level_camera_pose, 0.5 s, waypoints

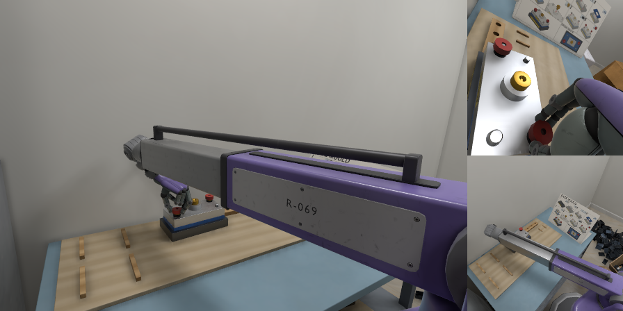R -169 366 782, 0 100 1, 100 0 0, 23, tips 14 28 121, 24 65 123, 7 66 123, -8 28 65, -17 31 56. Base. Camera 473, 1 23 97, 100 -4 0
R458592445500600501600500500023t500500500i500500500m500500500r500500500l500500500 B500500500

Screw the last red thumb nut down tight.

R458592445500600500599500510025t500499500i500501500m500501500r499500500l500500501
